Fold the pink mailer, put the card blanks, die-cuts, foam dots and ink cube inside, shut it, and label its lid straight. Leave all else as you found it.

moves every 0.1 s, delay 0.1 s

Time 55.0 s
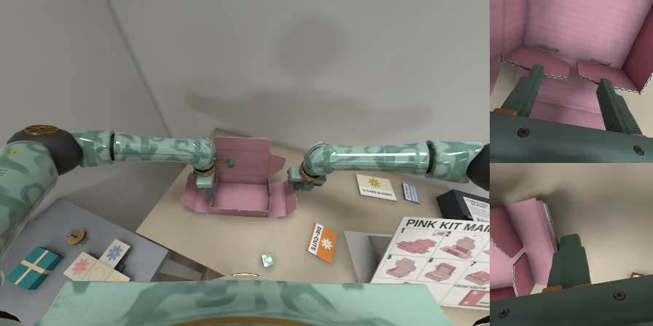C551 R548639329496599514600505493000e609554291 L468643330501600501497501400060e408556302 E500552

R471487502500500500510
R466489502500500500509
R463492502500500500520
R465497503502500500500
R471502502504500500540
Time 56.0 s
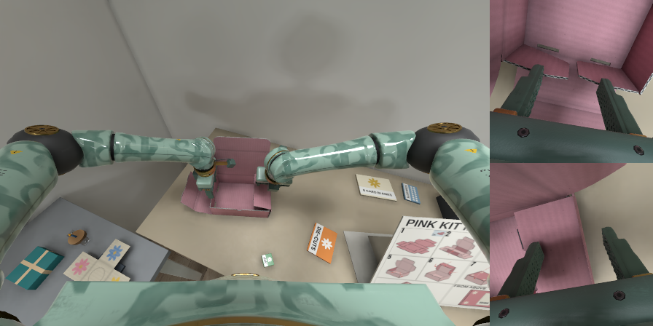C551 R521639331498593536600505493066e588559302 L468643330501600501497501400060e408557302 E500552

R499518500518501499495e493525494
R499517500517501499500
R499517499514501499489
R499515499510500499500
R501514499506500498487
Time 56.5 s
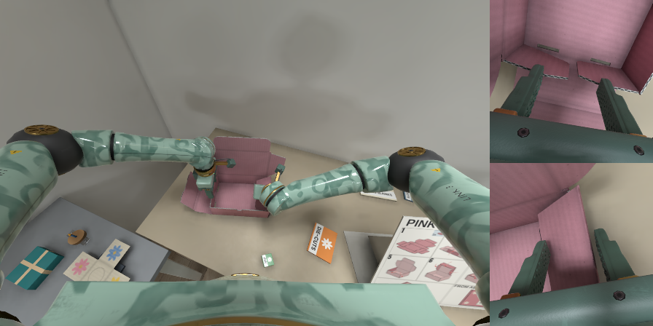C551 R520646331499580560600507493051e585569299 L468643330501600501497501400060e408556302 E500552

R502511500503500496500
R503509500501500496489 L499506498
R503507500499500497500
R503507499499500499490
R505508499499500499490
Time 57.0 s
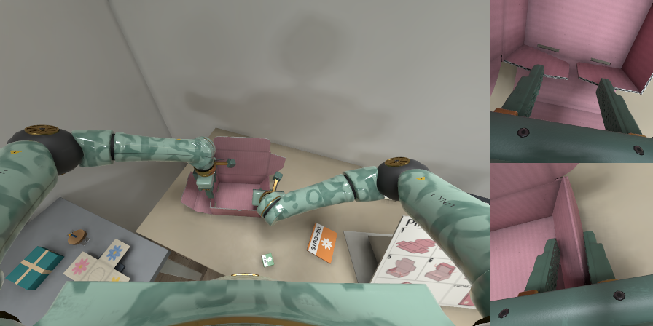C551 R521651331502576565600503493028e583574298 L468643330501600501497501400060e408556302 E500552

R504508499499500498490
R503508499498500498490
R501508500498500500492
R500510500e496501500
R500512500e495503500
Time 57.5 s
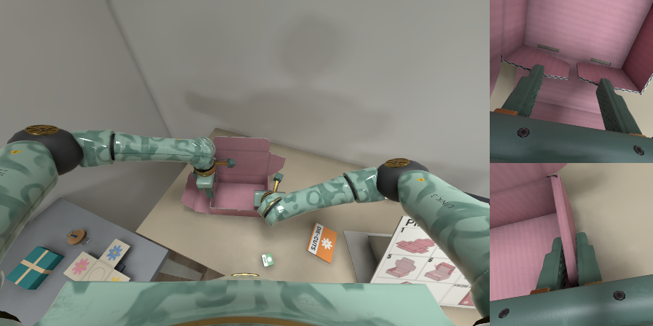C551 R522652331504576565600501494012e583574298 L468643330500600501497501400060e408557302 E500552

R500514499e495505499
R501516499499500500500
R501518499
R502519500
R502518500
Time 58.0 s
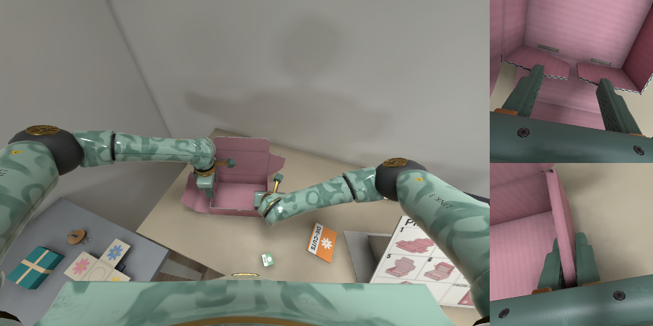C551 R523654331504577563600500493011e582574298 L468643331500600501497501400060e409557302 E500552

R502518501
R502519501
R500501502500500500500 L500501502500500500500
hold
hold
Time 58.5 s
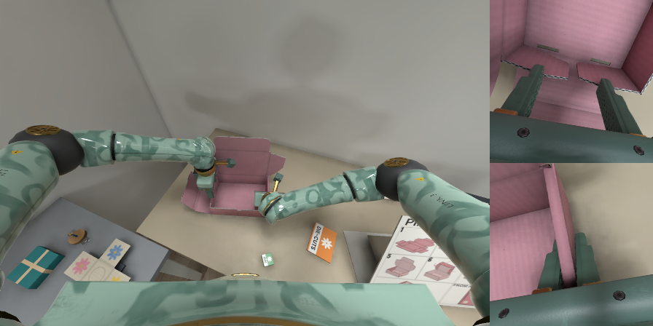C551 R523654330503580559600500494009e583573298 L468643330500600501497501400060e408556302 E500552

hold
hold
R500505501505501499511
R499507501507501499497 L499499498499498500483
R499508500506500499500 L495483494499487499500
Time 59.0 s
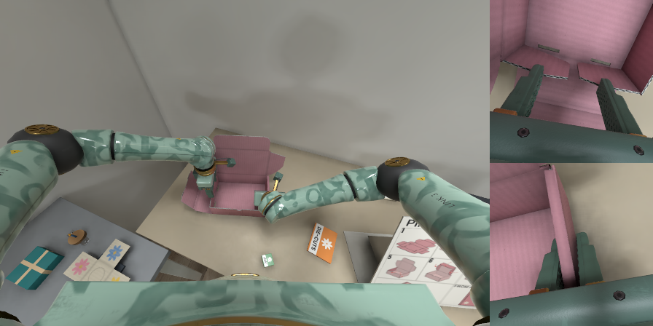C551 R523655330504578562600500493021e583574297 L468643331500600501497501400060e409556302 E500552

L489466493500475499483
L482466496500469498500
L477475500500467497487
L474482503501466497500
L473486505501466497495
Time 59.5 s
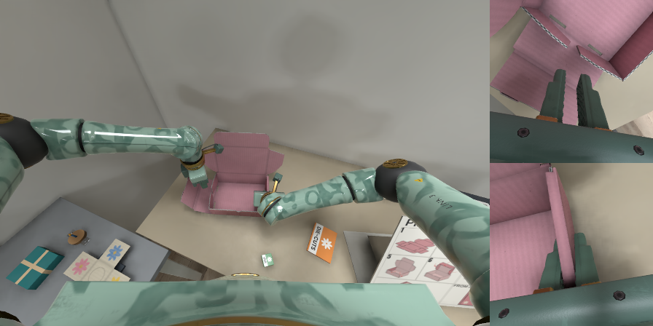C551 R522654331504577563600500494009e582575297 L461630329503600502539500408014e398548299 E500552

L474492507501467496500
L474498509501466496500
L475502511501466497500
L475505512501467497492
L476509511501468497500
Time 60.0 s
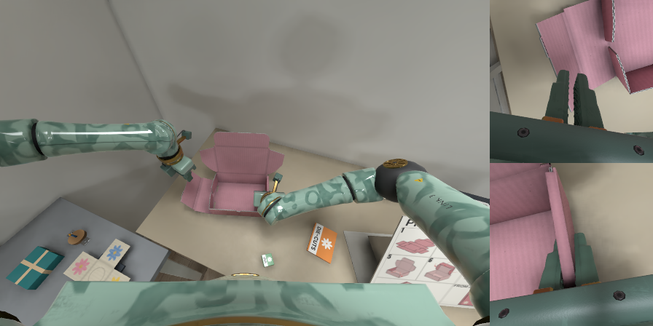C551 R522654331504577563600500494009e583575297 L447627332507599508586498449008e387545291 E500552

L478513510502470497500
L489525507501478498500
L500532504501487499500e509514506
L504524502
L502509500500499500500
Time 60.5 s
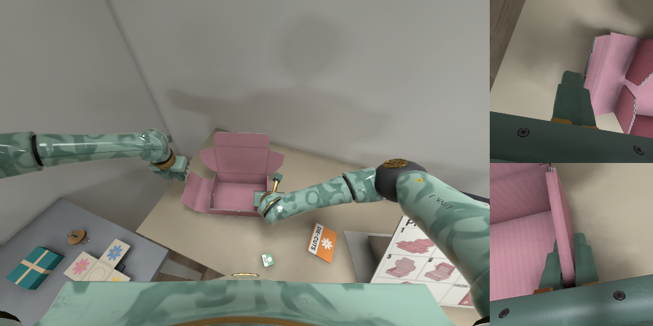C551 R522654331504577563600500494009e583575297 L439637337506599513600495493000e386549288 E500552

hold
hold
L505503501
L511505500
L517499499
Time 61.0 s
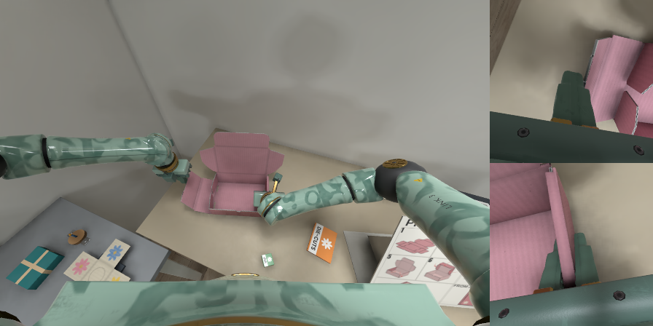C551 R522654331504577563600500494009e583575297 L440640337506599513600495494000e387551289 E500552

L521490499
L525486499
L529486499500500500510
L534489498500500500509
L536492498500500500522
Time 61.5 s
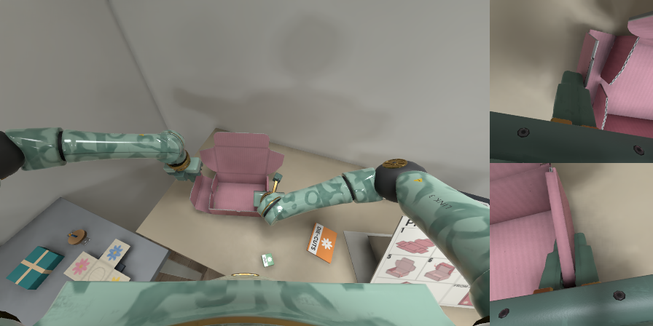C551 R522654331504577563600500494009e582575297 L452635336506599513600495494008e393549294 E500552

L534498498502500500500
L529503498504500500533
L520509499509500499500
L511514500514500499514
L505518499516499499500
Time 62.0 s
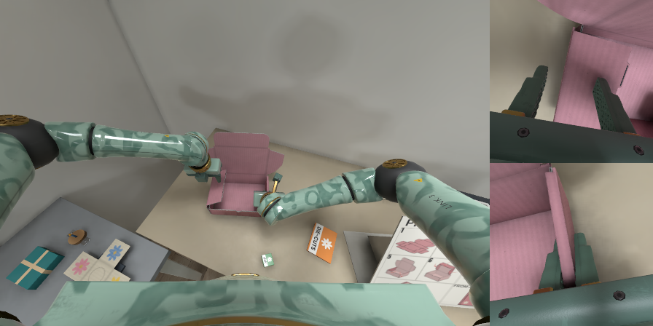C551 R522654331504577563600500494009e582575297 L468635335506598520600495494052e403551300 E500552

L503520500516499498500
L502520500517499498500e499524492
L501519500518499499495e500525491
L501517500517500499500e501526490
L500517500515500499489e502525490
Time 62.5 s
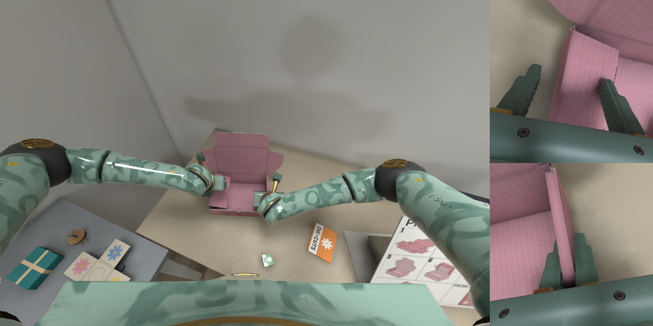C551 R522655331504577563600500494009e582575297 L471644335508587549600494494061e403563297 E500552

L500515500511499500500
L500513500507500500488
L499510500503500502500
L496509500501500504489
L496507500
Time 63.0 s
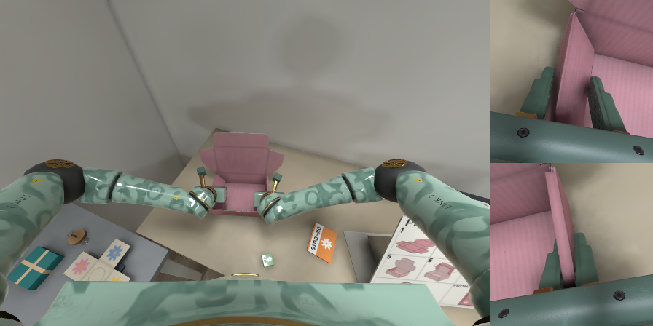C551 R522655331504577563600500494009e582575297 L472651335508577564600495493038e405572294 E500552

L495508500499500502490
L494508500499500502490
L495508500499500502490
L496508500499500501490
L498508500499500500492
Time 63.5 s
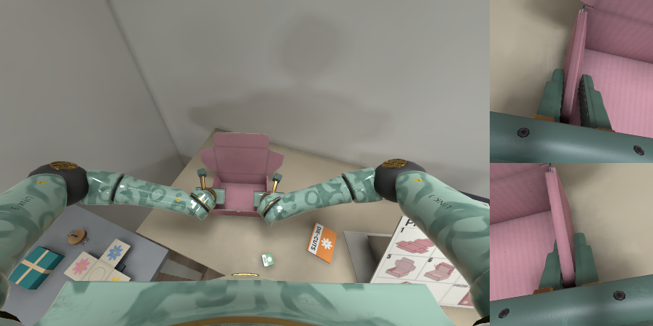C551 R522655331504577563600500494009e582575298 L470653335505576564600500493017e405573294 E500552

L499510500
L500512500
L500514500
L499517500
L499518500
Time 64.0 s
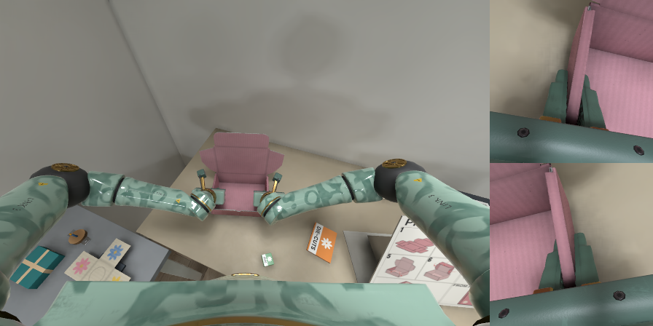C551 R522655331504577563600500494009e582575298 L469654335503576564600500494010e405574294 E500552

L498518501
L498518501
R500501502500500500500 L500500502500500500500
L500501502500500500500
hold
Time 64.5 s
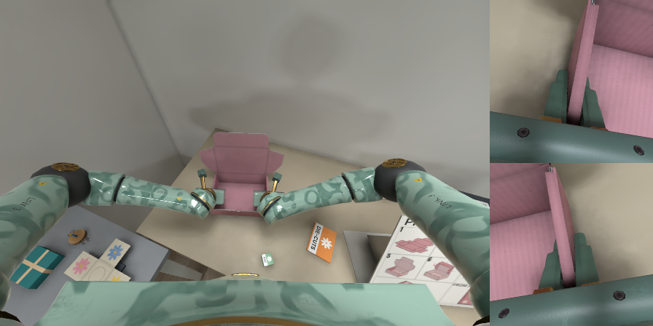C551 R522654331503578562600500495009e582574298 L469655334503580560600501495010e405573294 E500552

hold
hold
R499501500501500500511 L498499501504501501513
R499501500502500500535 L498495501506501502535
R496496499503501500500 L504494500505501501500
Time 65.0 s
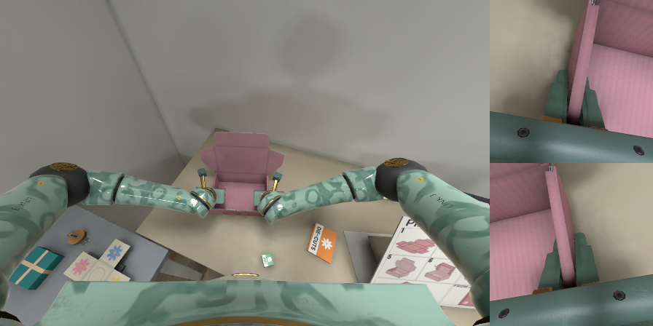C551 R522654331503578562600500495020e583574297 L469654335503579562600501494021e405573293 E500552

R492492497503502500500 L511495499503501498500e506501502
R494493498503501499500 L509496500
L504498500500500499500
R500500500501500500500 L500500500
hold
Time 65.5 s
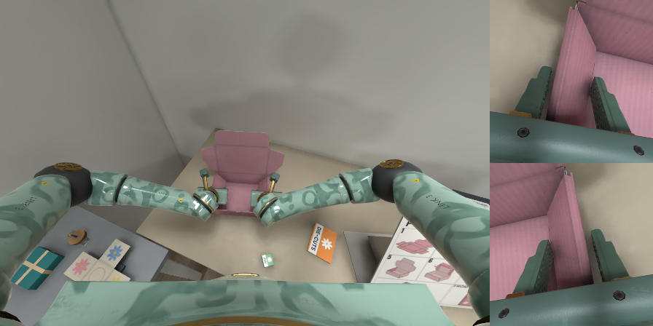C551 R520652330504576565600500493044e581575297 L472652335505576565600500493044e407574293 E500552

hold
hold
R501501499
hold
hold
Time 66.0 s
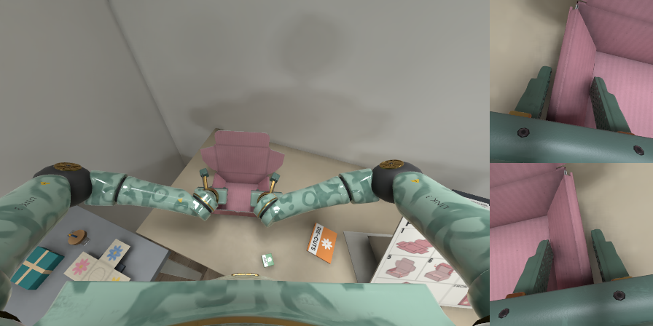C551 R520652330504575566600500493044e581576297 L472652335505576565600500493044e406574293 E500552

hold
R502502498499501498480 L496502499501500502480
R504503497499501496464 L493504499501501504464
R506503498500501497500 L492504500
R506502499 L493503500
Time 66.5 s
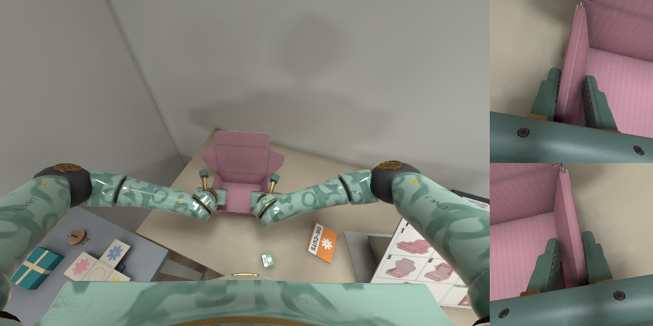C551 R520653330506576565600498493024e581576297 L470653334504575565600502492024e406574293 E500552

R506503499 L493504500
R505504500
L494504501
hold
hold
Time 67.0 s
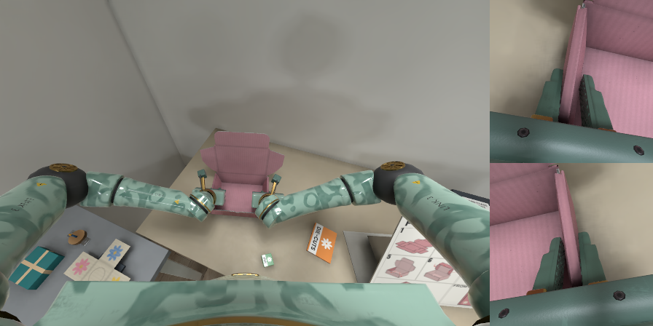C551 R521653330504576565600500493017e582576297 L470653335506576565600500491019e405574293 E500552

hold
hold
hold
hold
hold
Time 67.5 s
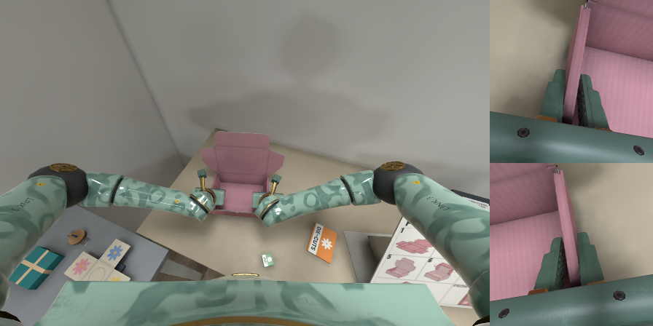C551 R521653329505576565600499493014e582576297 L469653335505576565600501491014e405574293 E500552

hold
hold
hold
hold
hold
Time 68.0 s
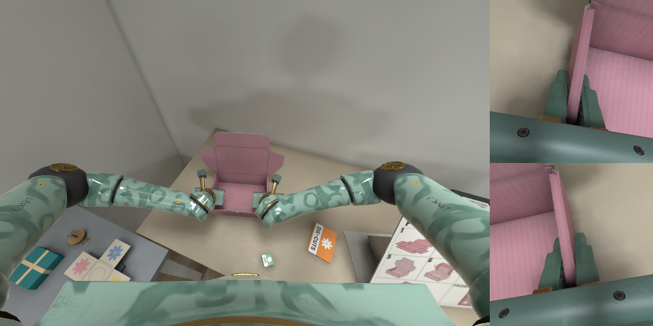C551 R522653329506576565600498492010e582576297 L469654335504576565600502492010e405574293 E500552

R500504501 L500505501
R500507501 L500507501
R501510501 L499510501
R501513501e494504500 L499513501
R502515500 L498516501
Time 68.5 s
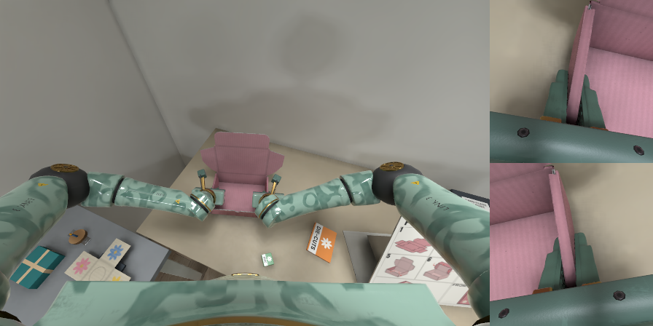C551 R522654330506576565600498492010e581576298 L468654336503576565600502492010e405574293 E500552

R502517501 L498518501
R503518501 L497519501
R503519501 L497520501
R500501503500500500500 L500501503500500500500
R500501503500500500500 L500502503500500500500
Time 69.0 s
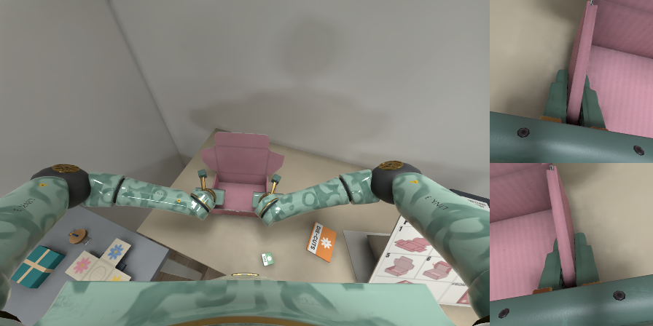C551 R522655331506577563600499492010e581576298 L468655336503577564600502492010e405574294 E500552

R500501505 L500501505
hold
hold
R500500500504500499510 L500500500504499500510
R500498499506500499500 L500497499505499499500
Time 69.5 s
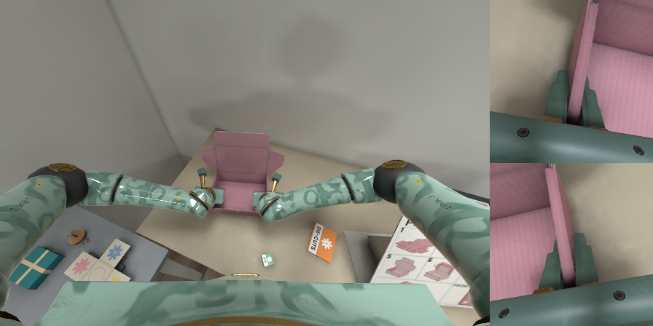C551 R522654330505578562600499492009e582576297 L468654335504578562600501492009e404574292 E500552

R500498499 L501497499
hold
hold
hold
R501505500501500499500 L500504500501500501500
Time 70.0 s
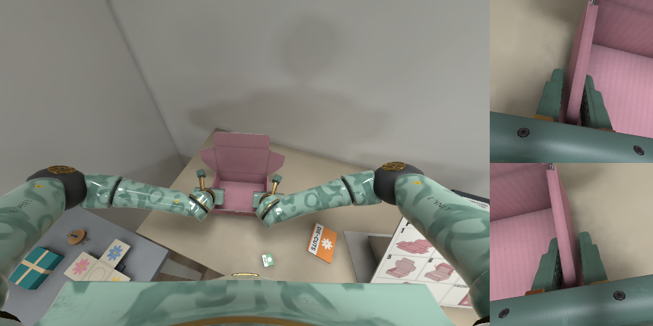C551 R522653330506576565600499492019e582576296 L469653335504576565600501492019e404574292 E500552

R501508500501500498500 L500507500501500502500
R501510499e494503499 L499509499
R502510498 L499510499
L499509498
R502509497502500499497 L499508498502499500496
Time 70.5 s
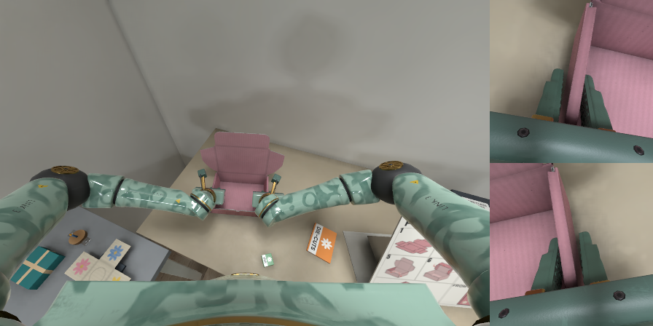C551 R522655331506576564600498493019e581576297 L469655336504576565600502492019e405575292 E500552

hold
R502508498503500499494 L499507498503500500495
hold
L498507498
hold
R502508498504500499496 L498508498503500501497
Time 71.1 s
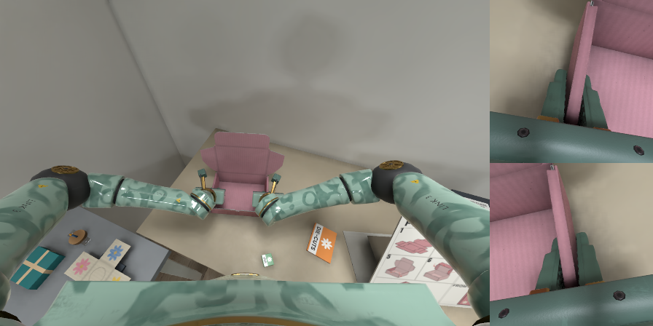C551 R522655330506577563600498493013e581576297 L468655336503577564600502492013e405575292 E500552

hold
L498508498503499501497
R503509498
L498509498503499501495
L498509499503500501495
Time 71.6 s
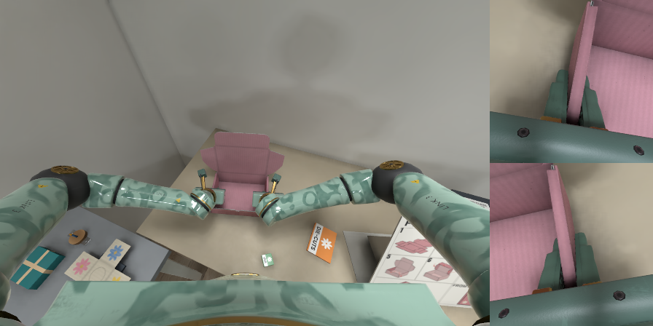C551 R522655330506577563600499493010e581576297 L469655336504577564600502492010e405575292 E500552

R503510498 L498510499
Le504506499
hold
hold
R500500501500500500500 L500500501500500500500
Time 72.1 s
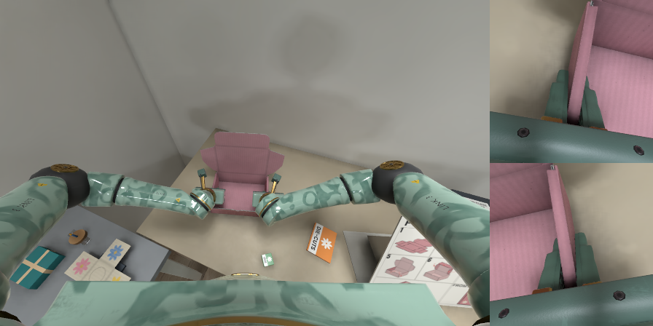C551 R522655331506577563600499493010e581576297 L469655336504577564600501492009e405574293 E500552

hold
hold
hold
hold
R502505498503500499500 L500504498
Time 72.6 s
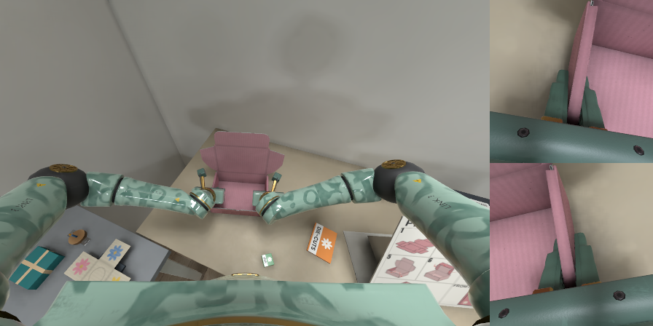C551 R522654331505578562600499493009e582575297 L469654336504577564600501492009e405574292 E500552

R503509497504500498500 L499507497501500501500
R503511496 L498509496
R503513496 L498511497
R504514497 L498512497
R504514497 L497513497
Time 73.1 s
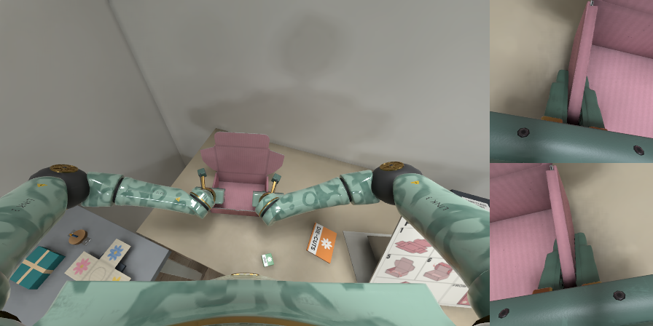C551 R522655331506577563600499492010e582576297 L469655336504577563600501492009e405574293 E500552

R504514497 L497514497
hold
hold
hold
R504513498
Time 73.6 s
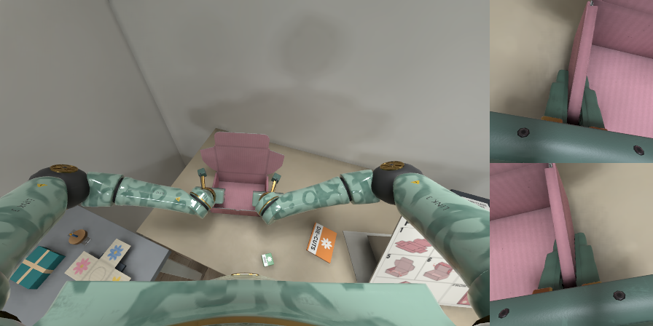C551 R522656331506578562600499492010e582576297 L469655336504577563600501492009e405574293 E500552

hold
hold
hold
R504513498505500499503 L497514497502500501510
L497514497502499501504
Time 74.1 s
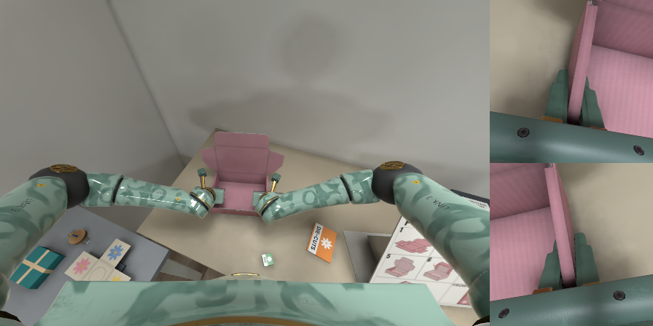C551 R522656331506579562600499492013e582576297 L468655336504578563600501492019e405574293 E500552

L498512498
hold
hold
hold
L498512499
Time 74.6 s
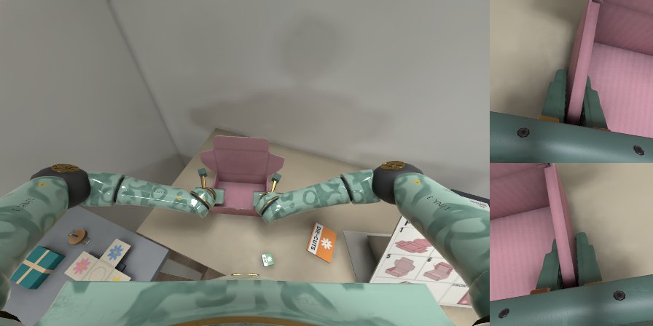C551 R522656331506579561600499492013e582576297 L468656336503579561600502492013e405574293 E500552

hold
hold
R504514499
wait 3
R504513499
R504513499506500498507 L498507499505500501509
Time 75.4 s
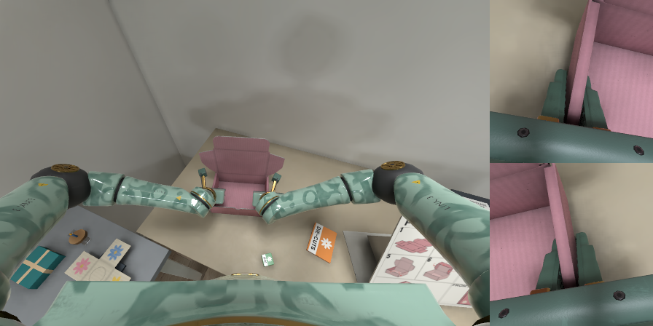C551 R522656331506579561600499492013e582576297 L468656336503579561600502492013e405574293 E500552

L498497499e499502498
R500507499506500499531 L502490499505500501522
R494495499506500500500e495503500 L509489500504500498500
R490488499506500501500e494501501 L513492500
R493489502 L508496500502500498500
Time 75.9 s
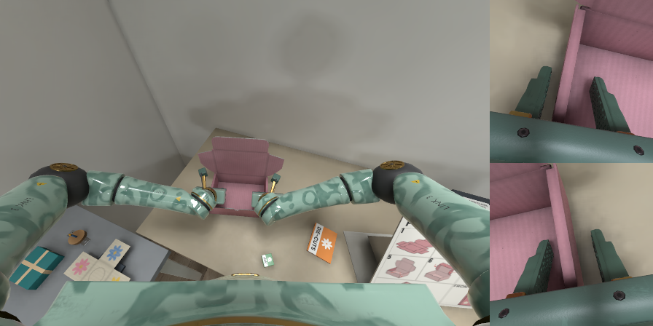C551 R520654329505578562600499493044e581576297 L470652334504577563600501492044e405573293 E500552

R497496501504500500500
hold
R500500500
R500490496498500500500 L499491495497500500500
R500471486493500501500e511484505 L498471486492500501500
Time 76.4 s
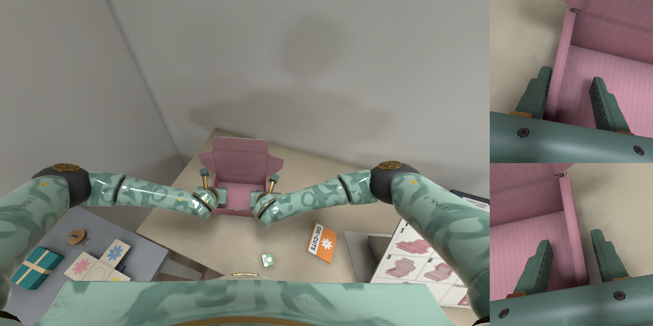C551 R519651329505577564600499492044e581576297 L471650334504577563600500493044e405573293 E500552

R500454481490500501500e515474508 L497454482490500501500e485470506
R501447483491500500500e513471509 L497447484492501501500e486466507
R500446489494500500500e509471510 L498445490494500501500e489467507
R499445494e505469510 L499445495e492467507
R500444497e503466510 L500444498e495466506
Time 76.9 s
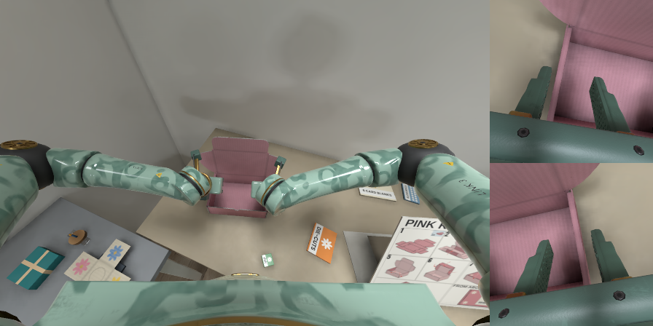C551 R519623322504584554600500493044e587561301 L470623327504585553600500492044e398556296 E500552

R500443498e501462509 L501443499e496466506
R499443498 L501443499e498463505
R499442499 L500443500
R500443499 L500444500
R500446499 L500446499
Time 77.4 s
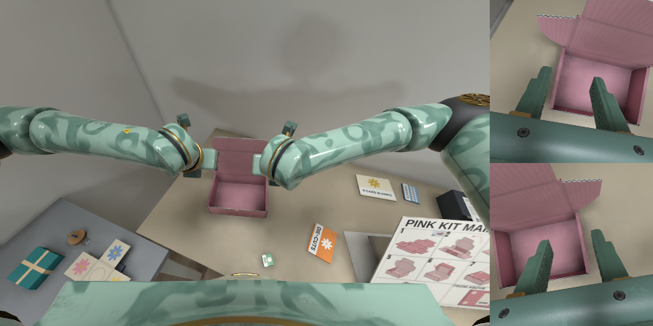C551 R519596322504584555600500493044e588543305 L470596327504585553600500493044e397541298 E500552

R500453498 L500453499
R499464498 L500465500
R499478499 L500478500
R500490500 L500490500
L500497500500501500500
